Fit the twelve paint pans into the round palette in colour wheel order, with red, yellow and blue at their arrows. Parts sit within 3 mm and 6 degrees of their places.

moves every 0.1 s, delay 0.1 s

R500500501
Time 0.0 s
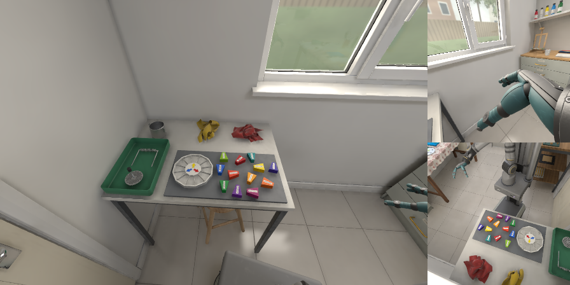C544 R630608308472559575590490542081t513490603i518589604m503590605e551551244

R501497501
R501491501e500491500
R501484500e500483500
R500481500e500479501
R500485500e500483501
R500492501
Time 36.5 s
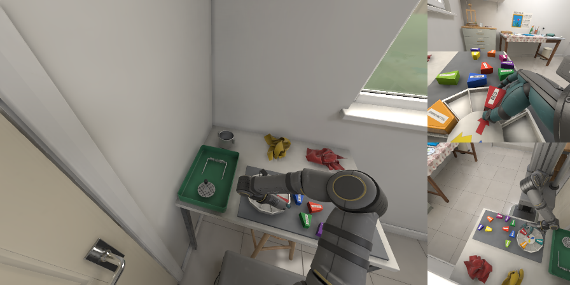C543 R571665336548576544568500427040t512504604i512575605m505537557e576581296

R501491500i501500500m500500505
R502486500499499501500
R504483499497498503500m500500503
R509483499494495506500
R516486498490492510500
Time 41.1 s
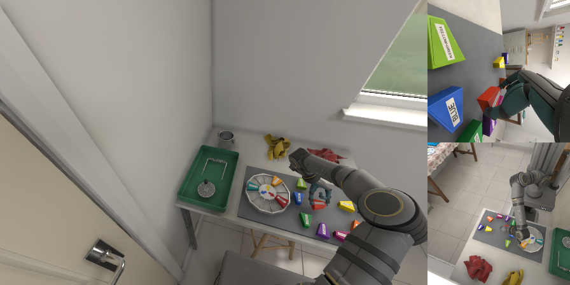C543 R607658331498583444600500496029t512510604i512568605m506537555e589583285

R490491504500476500500t501516498m500501498
R486495505500470500500e498483487
R485496506500466500500
R484497506500464500500
R485497506500463500500
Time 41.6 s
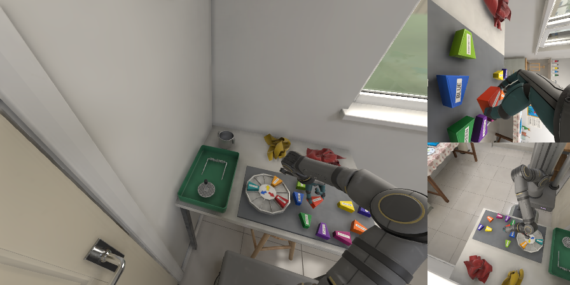C543 R602655333522583449592499539030t512510604i512567605m506538553e588575280

R484497505500463501500
R485498504500464501500e497482477
R485498504500464500500e497484476
R485498504500464500500e497485475
R485499504500463500500e496485474
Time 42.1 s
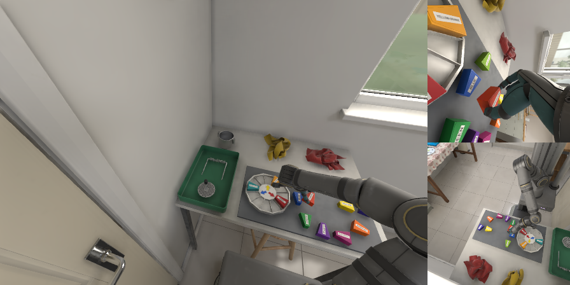C543 R596655336546583468558500582030t512510604i512567605m506538553e586567270

R485499504500463500500e497486473
R486500504500464500500e498488472
R486500503500464500500e499491472
R487501503500464501500e500494472
R486501503500463501500e503497472
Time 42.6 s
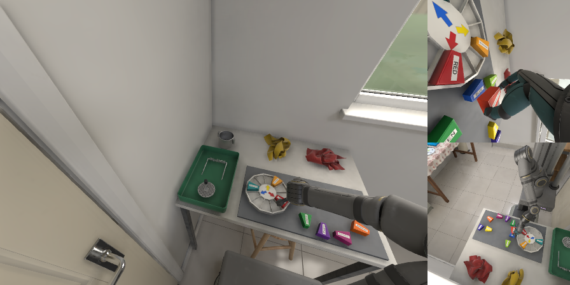C543 R590654338556583497506500600030t512510604i512567605m506538553e585562258

R487502503500463500500e506501474
R487502503500463500500e510505475
R488503503500464500500e512509478
R488503502500464501500e513511481
R488503502500464500500e513512485
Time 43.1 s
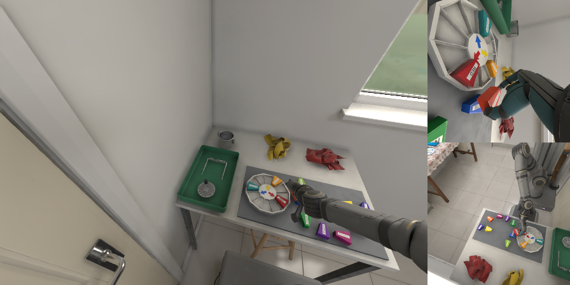C543 R584655341549583526453500588030t512510604i512567605m506538553e589564248

R488504502500463500500
R488504502500463500500
R489504503500464501500
R489504502500466501500
R490504502500471501500
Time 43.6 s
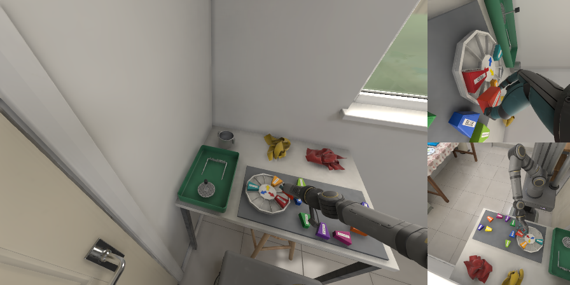C543 R578657343528583549414500551030t512510604i512567605m506538553e594569247

R492503501499476500500
R494502501499484500500
R497501501500490500500
hold
R500500501500498500500
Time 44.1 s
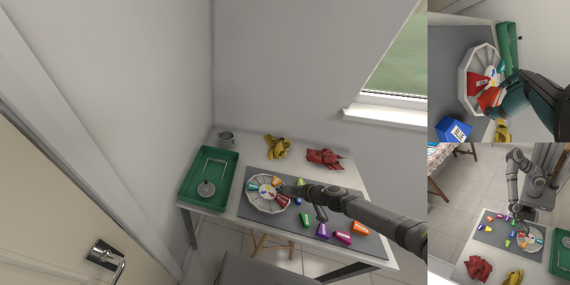C543 R575658343516583554404500528030t512510604i512567605m506538553e596572249

hold
hold
hold
R500501500
R500503500
R500505500
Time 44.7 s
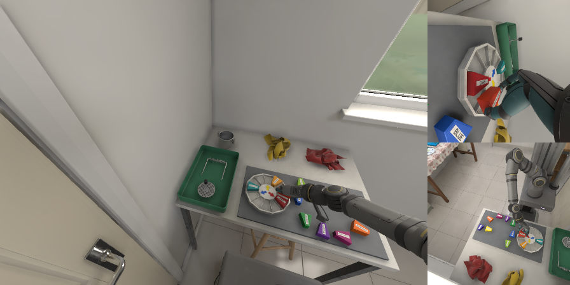C543 R575659343516583554404500528030t512510604i512567605m506538553e597572250

R500506500
R500507500
R500507500
R500507500
R501507500
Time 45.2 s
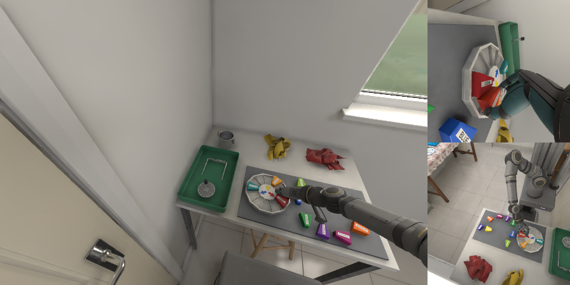C543 R575662343515583554404500528030t512510604i512567605m506538553e598574250

R501507500
R500507500
R500507500
R500506500
hold
